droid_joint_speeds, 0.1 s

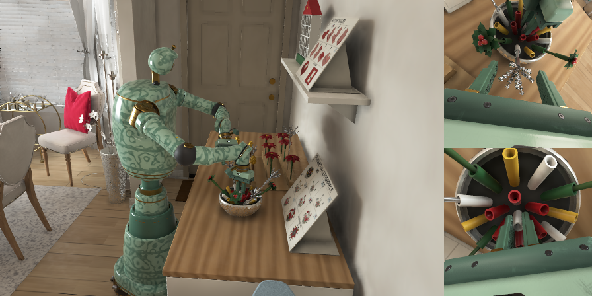R joints 73 43 -81 88 104 -99 15, 509 -252 906, 0 0 -100, -87 49 0, 15. L joints 75 21 -88 106 70 -56 52, 445 -97 992, 26 -65 -71, -84 -52 18, 67. Torso joints 372. Base. Camera 546 -1755 1691, -8 93 -35, 100 9 2

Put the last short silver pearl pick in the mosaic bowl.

[0.00, 0.00, 0.00, 0.00, 0.00, 0.00, 0.00, 1.00, 0.00, 0.01, 0.00, 0.02, -0.01, -0.01, 0.01, 0.39, 0.000, 0.000, 0.000, 0.00]
